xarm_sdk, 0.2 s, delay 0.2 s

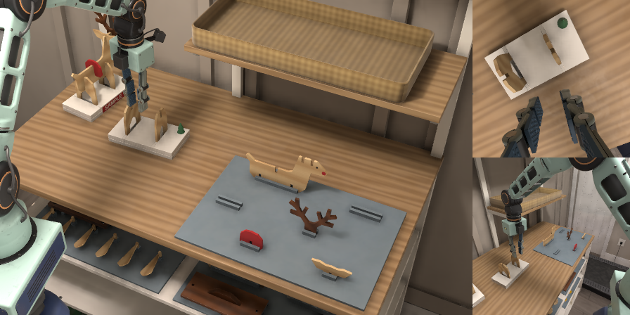R 566 -90 997, 1 2 -100, -38 -93 -3, 28. Base. Camera -764 -701 2085, 72 19 -67, 25 -97 0
arm.set_servo_cartesian([566.0, -90.1, 996.9, -178.5, -0.3, -22.3])
arm.set_gripper_position(172)
base.move(0.0, 0.0, 0.0)

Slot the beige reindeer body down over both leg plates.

arm.set_servo_cartesian([502.6, -189.7, 1000.1, -177.2, -0.1, -46.6])
base.move(0.1, 0.2, 0.0)
